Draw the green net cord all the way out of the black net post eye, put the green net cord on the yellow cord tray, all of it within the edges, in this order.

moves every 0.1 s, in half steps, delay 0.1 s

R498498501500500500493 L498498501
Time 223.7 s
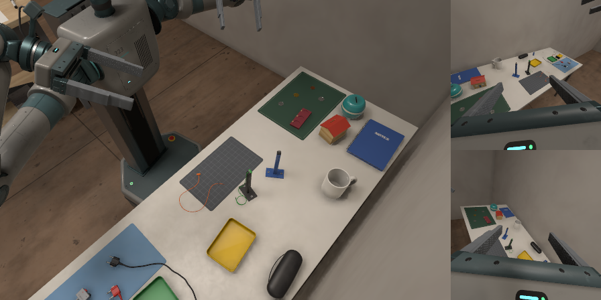C556 R447608366590544497508476403128e352641323 L507653484509547412405476478128e502683602

R506514500501498502500
R520536498503494503489
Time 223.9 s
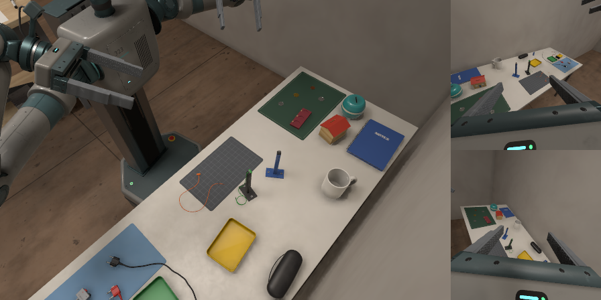C556 R447608366590544497508476403121e352641323 L507653484509547412405476478128e502683602

R539566496504490505500
R555590494506486506488
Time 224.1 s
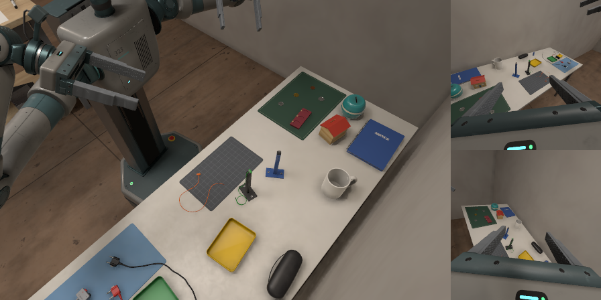C556 R449611366589545498510477403110e352642323 L507653484509547412405476478128e502683602

R563606493506484506500
R567614492508482506488
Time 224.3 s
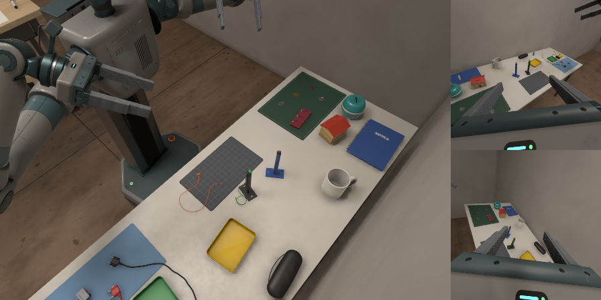C556 R454619365588547503514479403098e352646322 L507653484509547412405476478128e502683602

R569616493508482506500
R569616493507482508489
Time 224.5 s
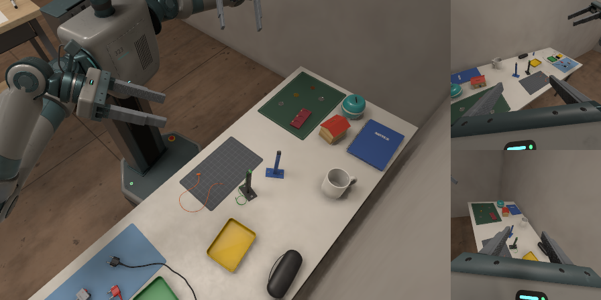C556 R459628365587548508520481404086e351652322 L507653484508547412405476478128e502683602

R569616493507484508500
R570618495507484508488
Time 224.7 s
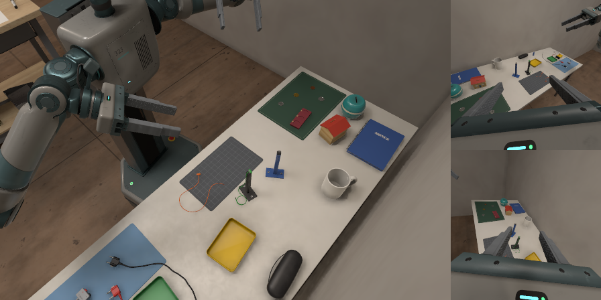C556 R465638364586550514525483405075e351658322 L507653484509547412405476478128e502683602

R572618494507484508500e523562501
R570618495506484506488
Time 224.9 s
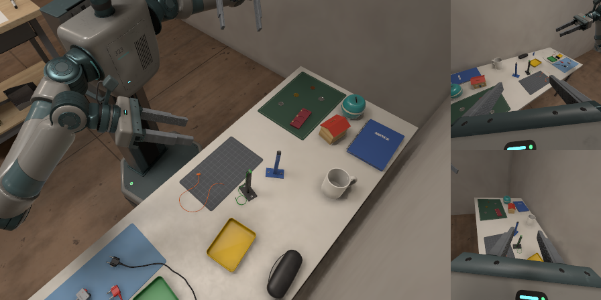C556 R471647363584552519530486406063e353663322 L507653484509547412405476478128e502683602

R570616495506484506500
R570616497506484506488
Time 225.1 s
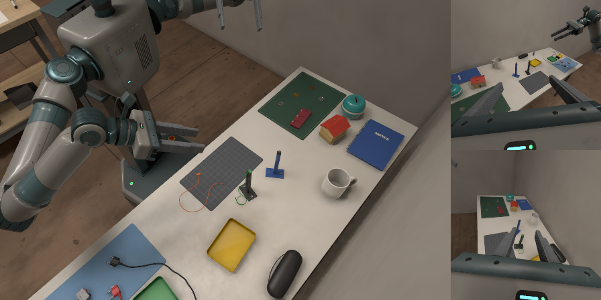C556 R477657363581553524535489407051e355667322 L507653484509547412405476478128e502683602

R571616499506486506500
R573616500507486508497
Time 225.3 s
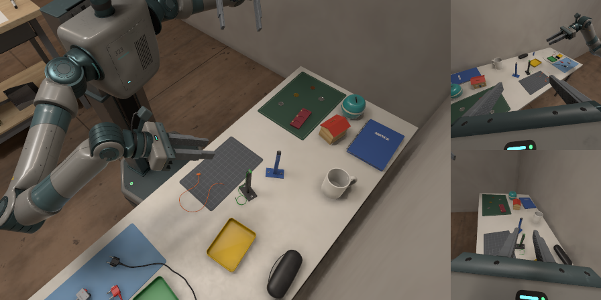C556 R483667363579554529539491408039e359672323 L507653484509547412405476478128e502683602

R572614503506486506500
R573612507506486506500
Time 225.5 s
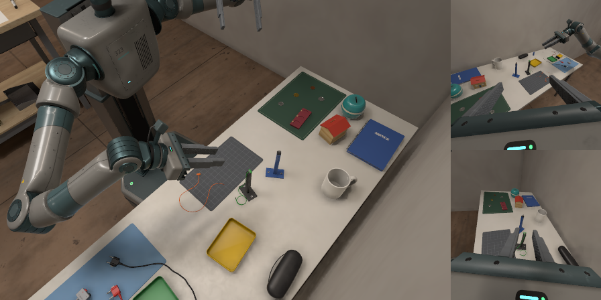C556 R489676363577555533543494410036e363677324 L507653484509547412405476478128e502683602

R568606510506488505500
R563596514504490505500
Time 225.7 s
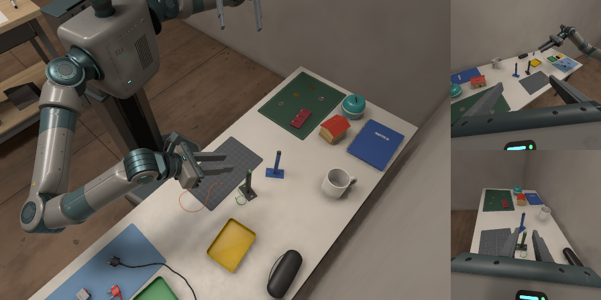C556 R495685363574556537547496412036e368683325 L507653484509547412405476478128e502682602

R555582516504492505500
R548568519503494503500
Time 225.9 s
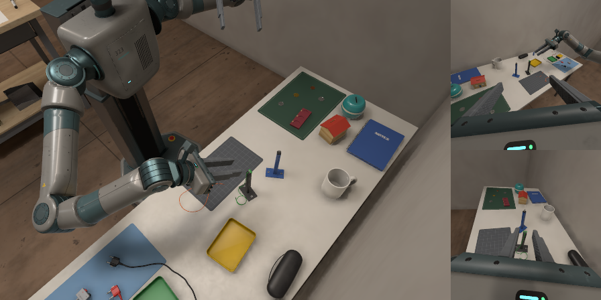C556 R500693364572556540550498413036e373687327 L507653484509547412405476478128e502682602

R534546517501496502500
R518526511
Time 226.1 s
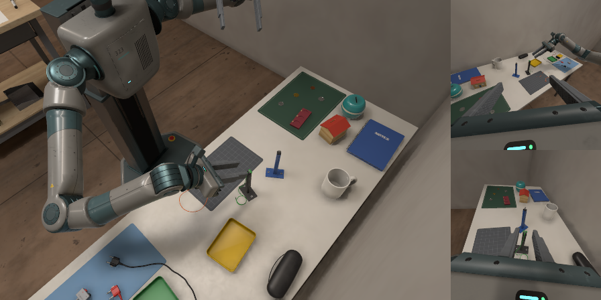C556 R505699365571557542551500414036e377690328 L507653484509547412405476478128e502682602

R508508504500500500500
R501502502
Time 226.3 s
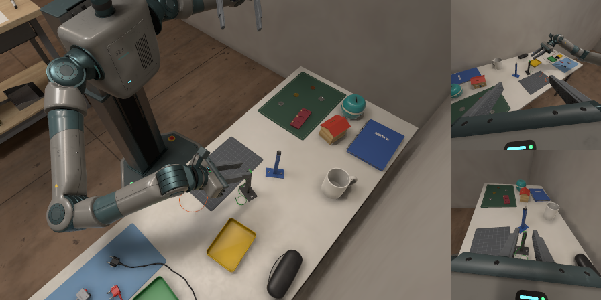C556 R506701366570557542552500414036e379692329 L507653484509547412405476478128e502683602

hold
hold
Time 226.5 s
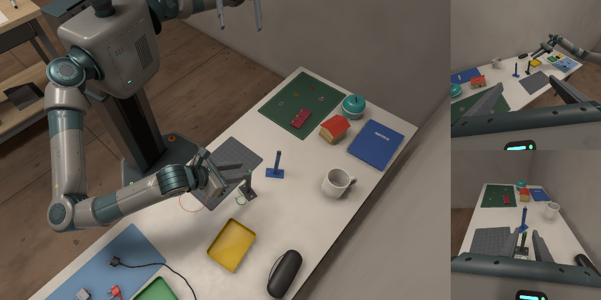C556 R506701366570557542552500414036e380692329 L507653484509547412405476478128e502683602

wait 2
R496496501
hold
R496496499
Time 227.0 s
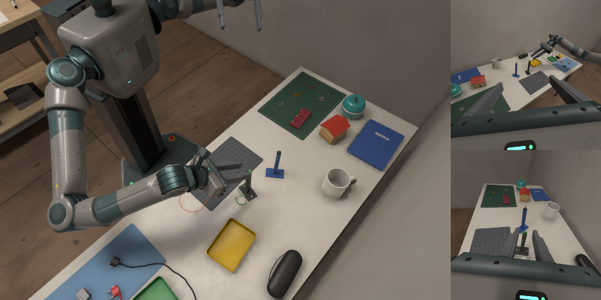C556 R506701366570557542552500414036e380692329 L507653484508547412405476478128e502683602

R496496499
hold
hold
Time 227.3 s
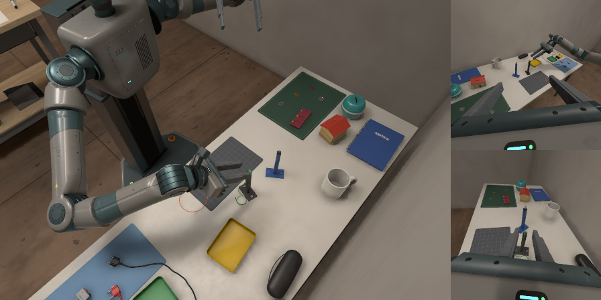C556 R506701366570557542552500414036e379692329 L507653484508547412405476478128e502683602

R499500503500500500497
R511510509500500500496
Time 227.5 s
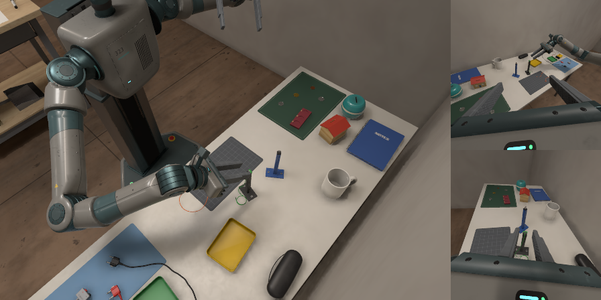C556 R506701366570557542552500414036e379692329 L507653484508547412405476478128e502683602

R522522516500500500497
R529530520
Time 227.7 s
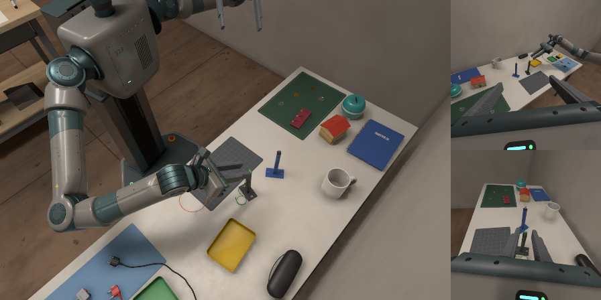C556 R507701367570557542552500414029e380692329 L507653484509547412405476478128e502683602

R529530520500500500497
R524526518
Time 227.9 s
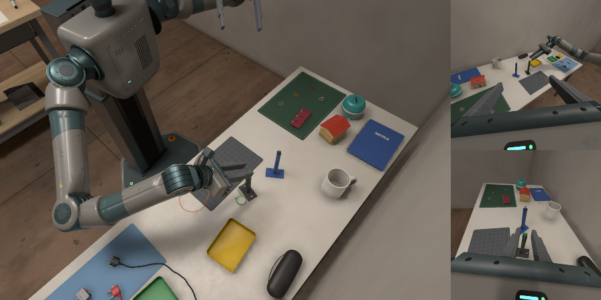C556 R510704369570557543552500414026e382694330 L507653484509547412405476478128e502683602

R518518511
R511510507 L496498501
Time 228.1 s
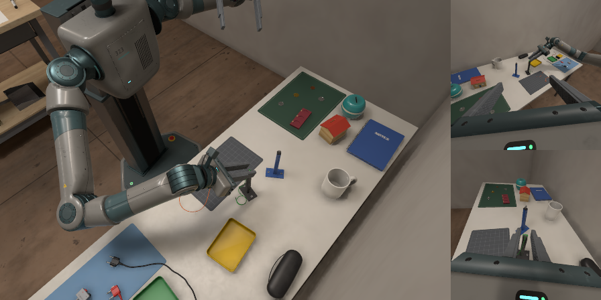C556 R512706370570557543552500414026e384695331 L507653484508547412405476478128e502683602

R506504505
hold
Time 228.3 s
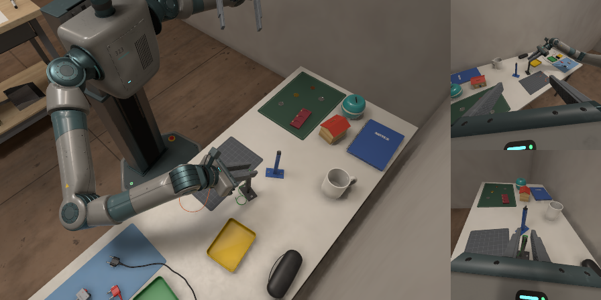C556 R513707370570557543552500414026e385696332 L507653484509547412405476478128e502683602

R499500503500500500497
hold
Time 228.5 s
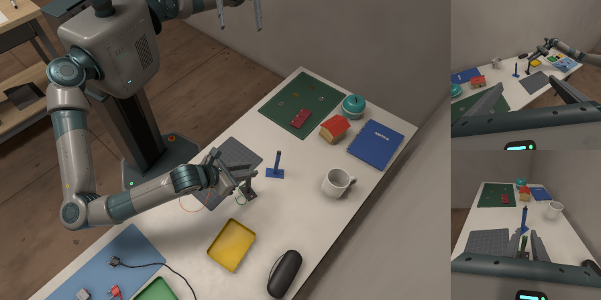C556 R513708371570557543552500414026e386696332 L507653484509547412405476478128e502683602

hold
R498498501500500500497
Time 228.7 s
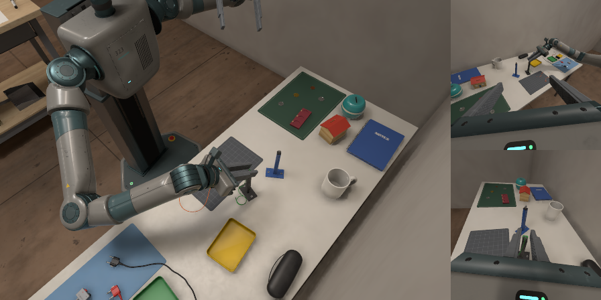C556 R513708371570557543552500414023e386696332 L507653484509547412405476478128e502683602

hold
R497496499499500498497
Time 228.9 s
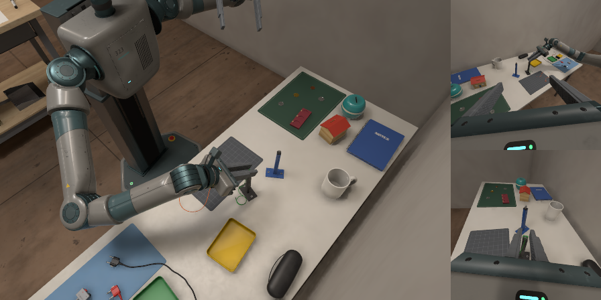C556 R513708371570557543552500414020e386696332 L507653484508547412405476478128e502683602

hold
R496498499500500500497
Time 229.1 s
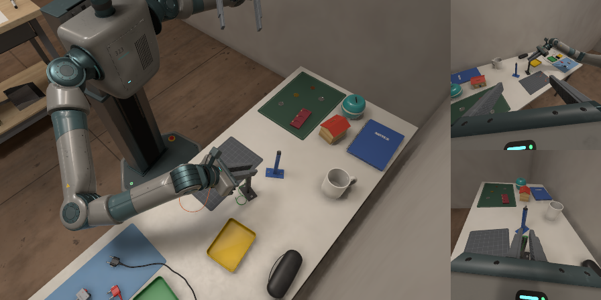C556 R513708371570557543552500414017e386696332 L507653484508547412405476478128e502683602

R496498501500500500500
R498498501500500500497
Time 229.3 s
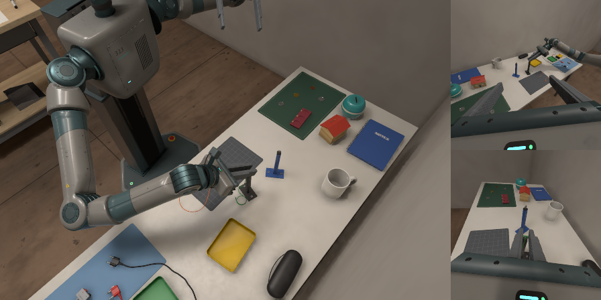C556 R513708371570557543552500414015e386696332 L507653484508547412405476478128e502683602

R498498501
hold
R498498501500500500496
R498498501500500500508
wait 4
R503492503500500500506
R509484508
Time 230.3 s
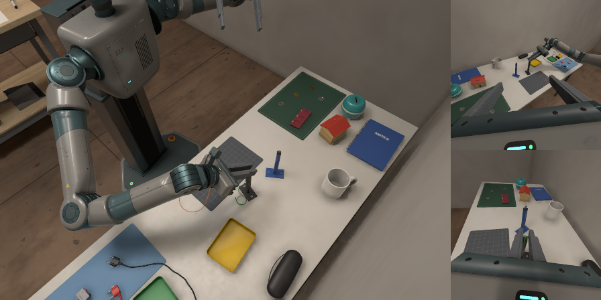C556 R513708371570557543552500414014e386696332 L507653484508547412405476478128e502683602

R516474512
R522466516
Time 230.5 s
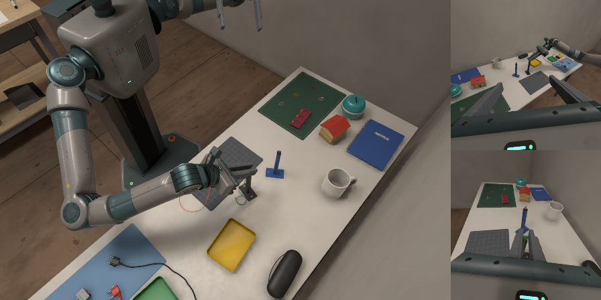C556 R514707371570557543552500414014e387696332 L507653484509547412405476478128e502683602

R527452519
R532440522499500498500
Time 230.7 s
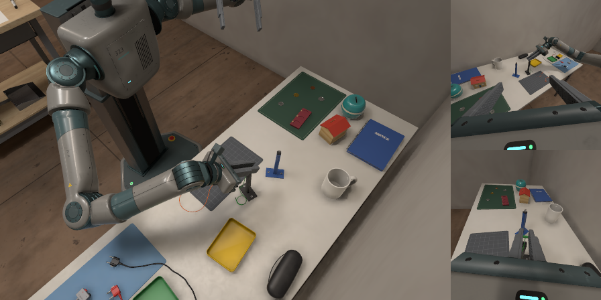C556 R516705372570557543552500414014e389695332 L507653484509547412405476478128e502683602

R536426522
R539414525501500497500
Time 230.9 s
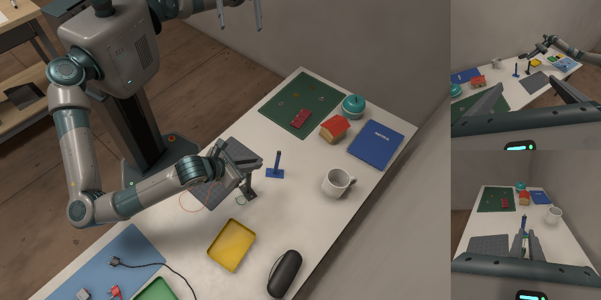C556 R518700374570557543552500414014e393693332 L507653484509547412405476478128e502683602

R542400529
R546388532503500497500
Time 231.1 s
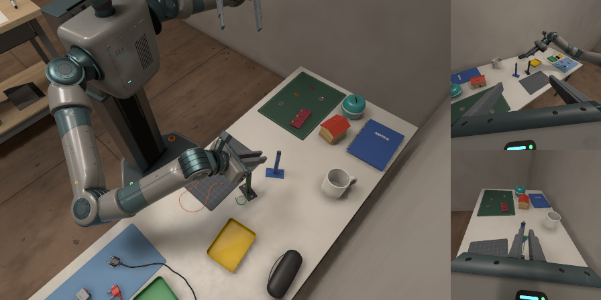C556 R522694376571557543552500415014e397690333 L507653484509547412405476478128e502683602

R542378529501502496500
R537372524501504496500
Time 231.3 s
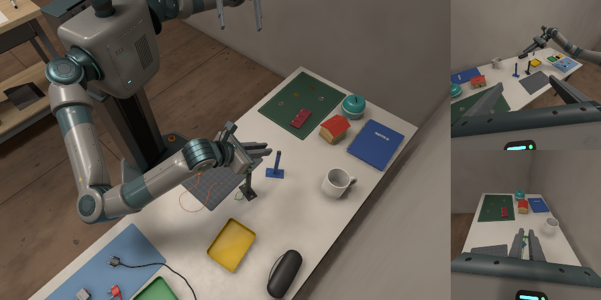C556 R525686378571556543552500415014e403686334 L507653484509547412405476478128e502683602

R527368519501506496500
R519366515503508495500
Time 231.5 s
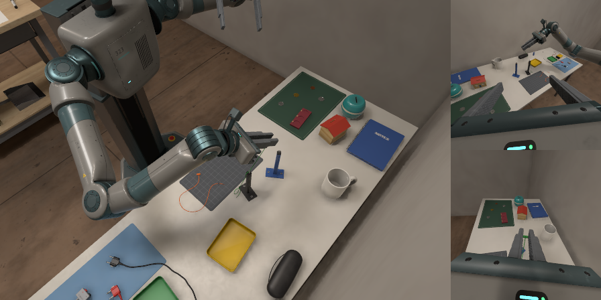C556 R529676380572555543551500414014e409681334 L507653484509547412405476478128e502683602

R514364510503510495500
R510364505503512495500
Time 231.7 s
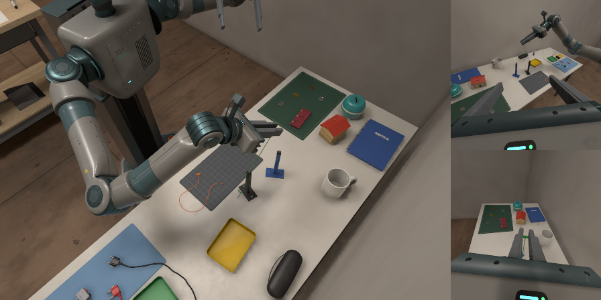C556 R531665382573554542550500413014e413675335 L507653484509547412405476478128e502683602

R505362503503514495500
R500362500503516495500
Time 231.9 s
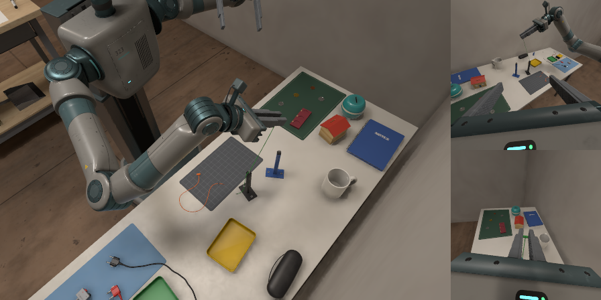C556 R532654382575553540547500412014e416668335 L507653484509547412405476478128e502683602

R493360498503518495500
R490360495501520496500
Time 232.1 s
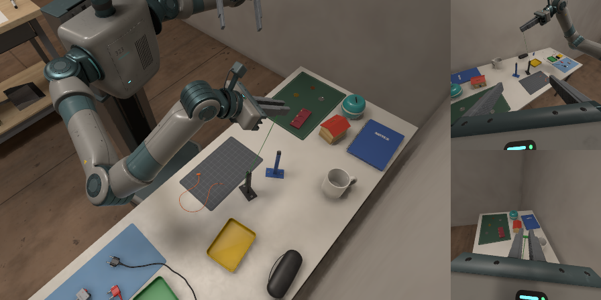C556 R533644382577552537543500410014e418661336 L507653484509547412405476478128e502683602

R483366486501520496500
R481376479501522496500
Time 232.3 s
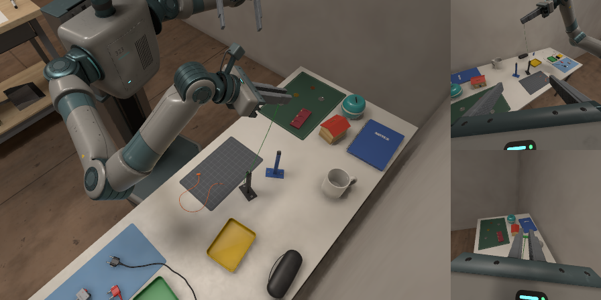C556 R532632382579551533539500408014e419654337 L507653484509547412405476478128e502683602

R475390466501522496500
R470402457501522496500
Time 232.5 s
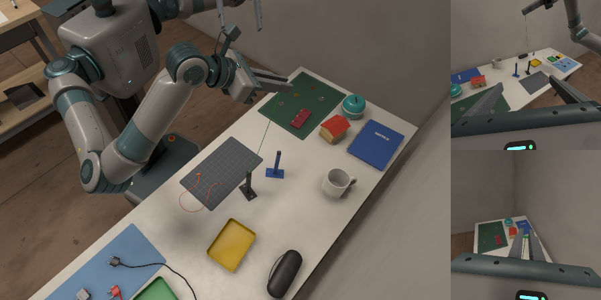C556 R531622381582550529533500406014e420647337 L507653485508547412405476478128e502683602

R464416444501522497500
R458428433501522497500
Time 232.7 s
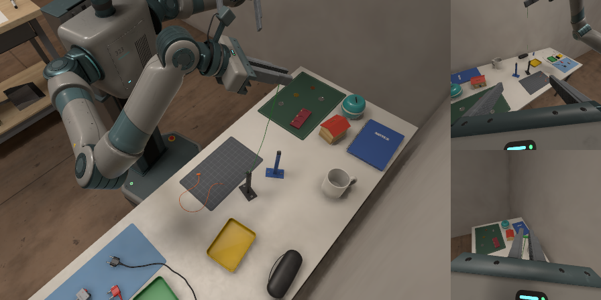C556 R529614378584549524527499404014e419641337 L507653485508547412405476478128e502683602

R452444421499522498500
R447456410500522500500
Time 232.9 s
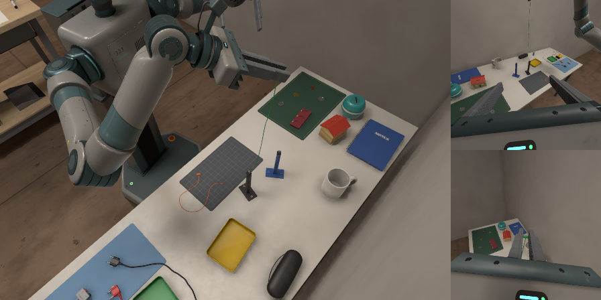C556 R527608373585549519521500402014e417637336 L507653485508547412405476478128e502683602

R441472397500522500500
R438484389500520500500
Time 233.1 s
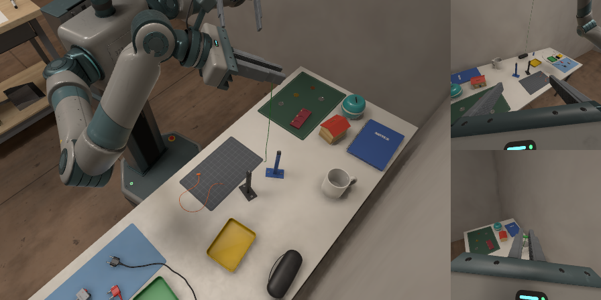C556 R523604366587548513515500401014e413635335 L507653485508547412405476478128e502683602

R435498384500520500500
R437510384501522502500
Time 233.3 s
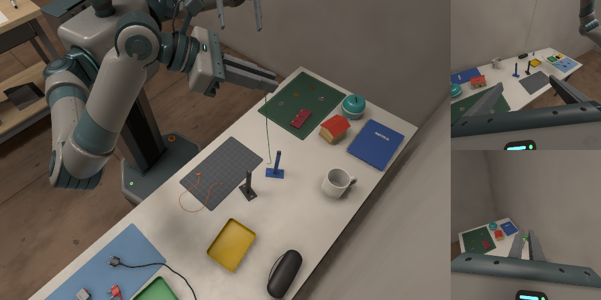C556 R518602358587548508510500400014e408634333 L507653485508547412405476478128e502683602

R437522385501522502500
R439530391501522502500
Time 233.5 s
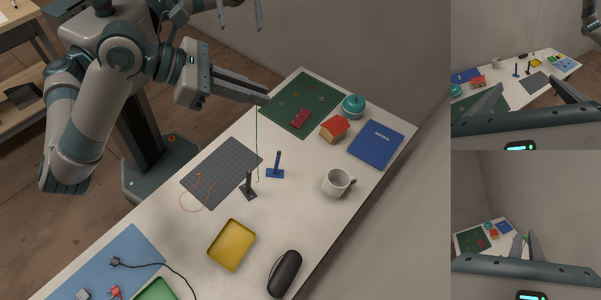C556 R513603348587548503504500400014e402635330 L507653484508547412405476478128e502683602

R444534400500520500500
R449536409500518500500
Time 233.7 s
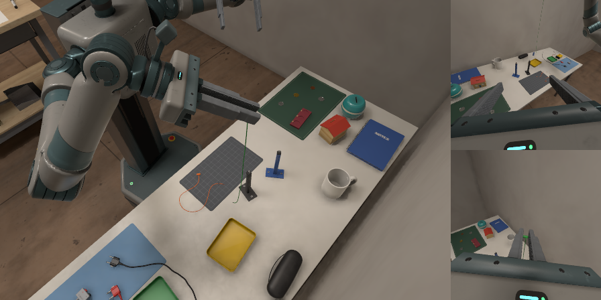C556 R509605339587549498498500400014e397637328 L507653484508547412405476478128e502683602

R455538422500516500500
R461538435501514502500
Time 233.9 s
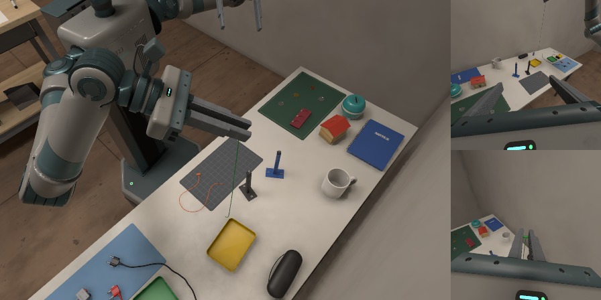C556 R504608331587549494492500400014e392640326 L507653484508547412405476478128e502683602

R469540449499512503500
R475538460499512503500
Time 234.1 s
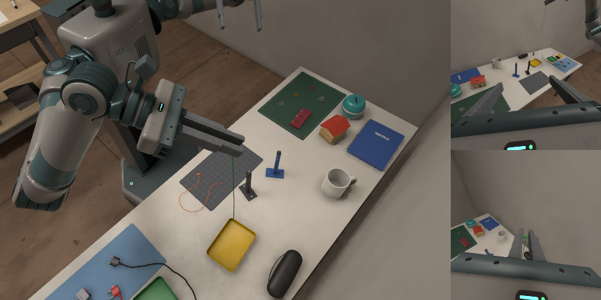C556 R501611325587549490488500401014e388642324 L507653484508547412405476478128e502683602

R482532470
R485526478500506500500
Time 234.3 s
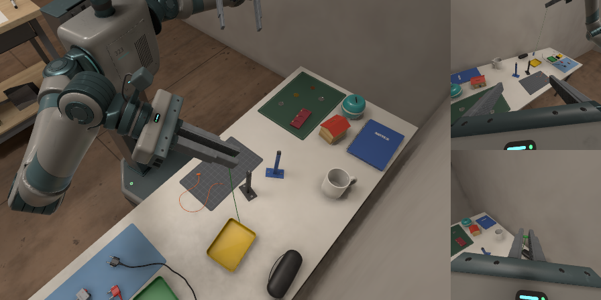C556 R499615322586549487485500401014e385644324 L507653484508547412405476478128e502683602

R490516487
hold
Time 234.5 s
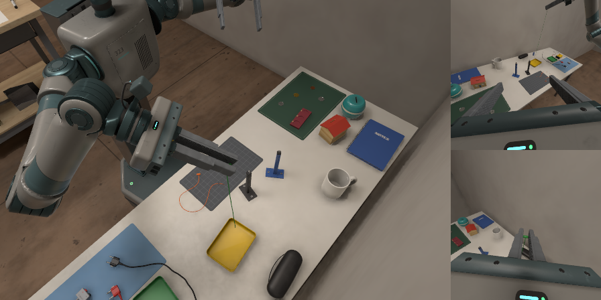C556 R498617320585550485483500401014e383646323 L507653484508547412405476478128e502683602

hold
hold
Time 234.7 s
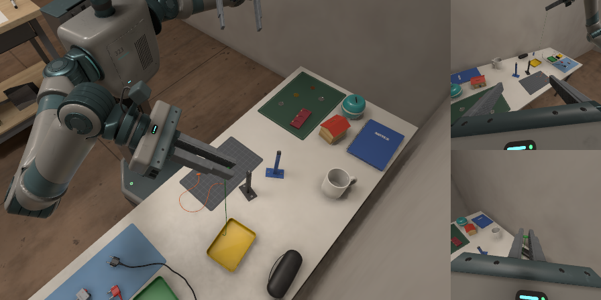C556 R498618319586550485483500402014e382647323 L507653484508547412405476478128e502683602

hold
hold
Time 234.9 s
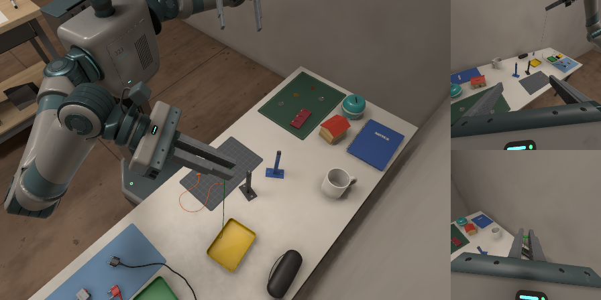C556 R498618319586550485483500402014e382647323 L507653484508547412405476478128e502683602

hold
hold
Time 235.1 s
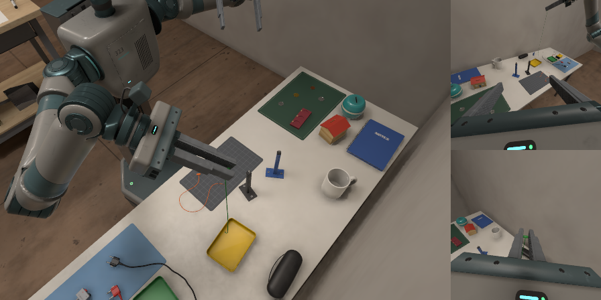C556 R498618319586550485483500402014e382647323 L507653484508547412405476478128e502683602

hold
hold
